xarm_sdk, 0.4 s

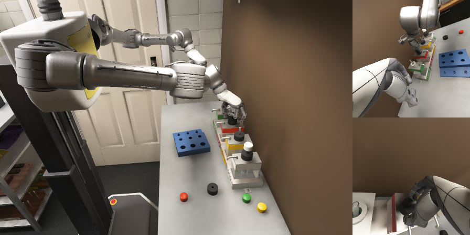R 684 73 1006, 1 -1 -100, 82 -58 1, 51, tips 13 17 134, 25 84 135, 6 84 136, -11 44 71. L 551 343 1099, 0 0 -100, -71 71 -1, 6, tips 17 -34 123, 18 -67 124, 7 -46 80, -11 -43 71. Base. Camera 431 -769 1615, -1 82 -57, 100 -3 -7
right.set_servo_cartesian([684.3, 73.2, 1005.6, 179.6, 0.1, 54.6])
right.set_gripper_position(418)
right.move_thumb(13.1, 17.2, 133.9)
right.move_index(25.5, 84.3, 135.3)
right.move_middle(6.3, 84.4, 135.5)
right.move_ring(-10.6, 43.6, 70.6)
left.set_servo_cartesian([550.8, 343.4, 1098.8, -179.6, 0.0, -134.9])
left.set_gripper_position(52)
left.move_thumb(17.0, -34.4, 122.6)
left.move_index(18.1, -67.3, 124.1)
left.move_middle(7.0, -46.4, 79.9)
left.move_ring(-10.5, -43.3, 71.2)
base.move(0.0, 0.0, 0.0)

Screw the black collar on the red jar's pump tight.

right.set_servo_cartesian([683.6, 73.3, 1007.0, 180.0, -0.2, 97.9])
right.set_gripper_position(421)
right.move_thumb(12.6, 17.4, 133.9)
right.move_middle(6.2, 84.8, 135.5)
right.move_ring(-10.6, 43.6, 70.3)
left.set_servo_cartesian([550.6, 344.4, 1098.8, -179.7, 0.1, -134.9])
left.set_gripper_position(49)
left.move_thumb(17.2, -34.4, 122.7)
left.move_index(17.8, -66.9, 124.0)
left.move_middle(6.9, -46.6, 80.2)
left.move_ring(-10.4, -44.0, 70.8)
base.move(-0.1, -0.1, 0.0)
